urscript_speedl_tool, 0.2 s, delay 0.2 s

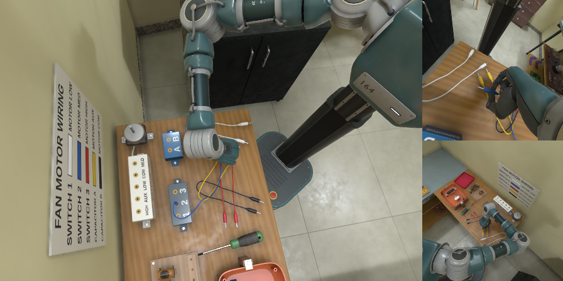R 70 788 240, -21 97 10, 97 20 10, 1, tips 18 34 106, 19 56 108, 6 45 63, -10 43 56, -22 42 51. Base. Camera 865, 5 94 33, 100 -6 0

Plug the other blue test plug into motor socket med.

speedl(in_tool([-0.057, -0.050, -0.082, 0.23, -0.33, 0.63]), a=5)
rq_move(255)
set_thumb([0.000, -0.007, 0.002])
set_index([-0.004, 0.005, 0.002])
set_middle([0.000, 0.000, 0.000])
set_ring([0.000, 0.000, 0.000])
set_little([0.000, 0.000, 0.000])
set_base([0.000, 0.000, 0.00])
